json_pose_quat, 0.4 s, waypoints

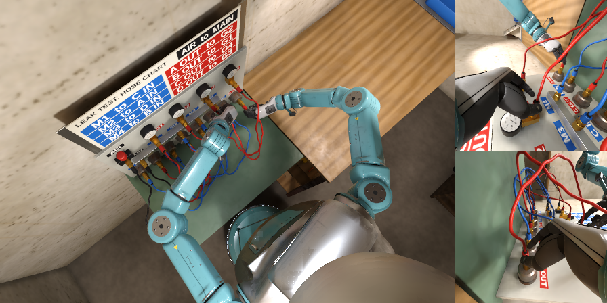R 550 -280 941, 72 24 -66, -8 96 26, 11, tips 15 28 124, 15 65 125, 6 44 74. L 562 -123 1138, 69 0 -73, 0 100 0, 11, tips 15 -28 124, 15 -66 125, 6 -43 73. Base. Camera 236 106 2104, 19 -16 -97, -64 -77 0
{"right": {"position": [0.550, -0.280, 0.941], "rotation": [0.392, 0.013, 0.910, 0.136], "gripper": 0.011, "thumb": [0.015, 0.028, 0.124], "index": [0.015, 0.065, 0.125], "middle": [0.006, 0.044, 0.074]}, "left": {"position": [0.562, -0.123, 1.138], "rotation": [0.369, 0.000, 0.929, 0.002], "gripper": 0.011, "thumb": [0.015, -0.028, 0.124], "index": [0.015, -0.066, 0.125], "middle": [0.006, -0.043, 0.073]}, "base": [0.000, 0.000, 0.000]}

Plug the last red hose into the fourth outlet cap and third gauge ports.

{"right": {"position": [0.517, -0.290, 0.963], "middle": [0.006, 0.043, 0.074]}, "left": {"position": [0.521, -0.122, 1.171], "thumb": [0.014, -0.028, 0.124], "index": [0.015, -0.065, 0.125], "middle": [0.006, -0.043, 0.074]}}
